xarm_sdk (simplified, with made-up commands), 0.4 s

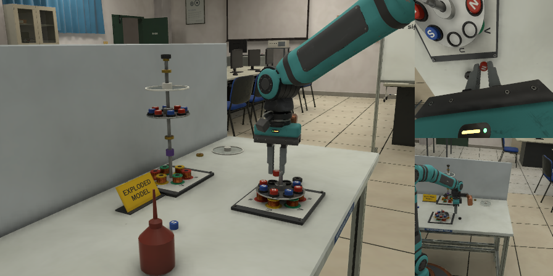R 515 -195 44, 0 0 -100, 98 19 0, 17. Camera 152 695 358, 53 -82 -23, -84 -54 -2
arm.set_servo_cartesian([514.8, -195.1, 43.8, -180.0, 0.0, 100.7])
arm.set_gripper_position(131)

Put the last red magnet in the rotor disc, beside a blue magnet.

arm.set_servo_cartesian([499.5, -177.4, 61.0, -179.9, 0.0, 120.4])
arm.set_gripper_position(80)
